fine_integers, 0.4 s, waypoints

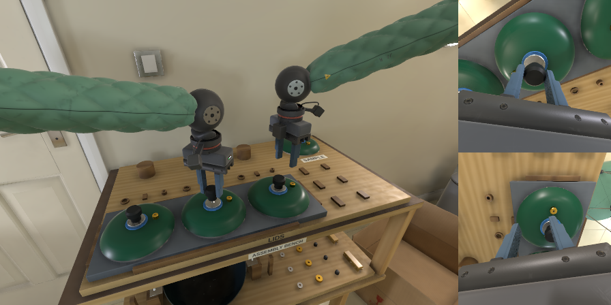R 650 -110 142, 0 0 -100, -97 -23 0, 48. L 610 123 119, 0 0 -100, 64 76 0, 34. Base. Camera 182 187 455, 85 -23 -47, -28 -96 -4
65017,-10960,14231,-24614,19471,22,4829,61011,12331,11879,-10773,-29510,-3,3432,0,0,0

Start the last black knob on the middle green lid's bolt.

65004,-10978,14237,-24614,19472,35,4829,61014,12286,10981,-10814,-29500,-27,2454,6,3,3
